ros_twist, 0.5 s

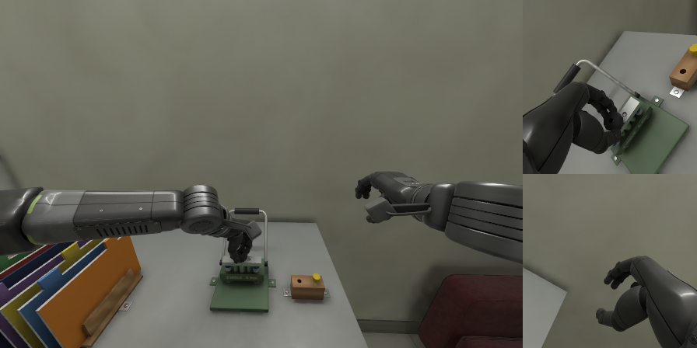R 542 -232 273, 56 -2 -83, 83 -2 56, 42, tips 15 18 124, 24 76 125, 6 75 125, -10 40 66, -21 39 60. L 553 69 114, 0 2 -100, -91 41 1, 24, tips 15 -28 124, 24 -68 126, 6 -66 125, -10 -43 56, -22 -42 51. Base. Camera 188 2 486, 93 2 -36, 2 -100 0

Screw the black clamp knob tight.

right_twist: {linear: {x: 0.000, y: 0.000, z: 0.000}, angular: {x: 0.00, y: 0.00, z: 0.00}}
right_gripper: {position: 0.042}
right_thumb: {thumb_x: 0.000, thumb_y: 0.000, thumb_z: 0.000}
right_index: {index_x: 0.000, index_y: 0.000, index_z: 0.000}
right_middle: {middle_x: 0.000, middle_y: 0.000, middle_z: 0.000}
right_ring: {ring_x: 0.000, ring_y: 0.000, ring_z: 0.000}
right_little: {little_x: 0.000, little_y: 0.000, little_z: 0.000}
left_twist: {linear: {x: 0.002, y: 0.001, z: 0.001}, angular: {x: -0.02, y: 0.00, z: -0.98}}
left_gripper: {position: 0.011}
left_thumb: {thumb_x: -0.007, thumb_y: 0.053, thumb_z: 0.020}
left_index: {index_x: 0.006, index_y: -0.036, index_z: 0.012}
left_middle: {middle_x: 0.001, middle_y: -0.024, middle_z: 0.009}
left_ring: {ring_x: 0.001, ring_y: 0.000, ring_z: 0.001}
left_little: {little_x: 0.000, little_y: 0.000, little_z: 0.000}
cmd_vel: {linear: {x: 0.000, y: 0.000}, angular: {z: 0.000}}
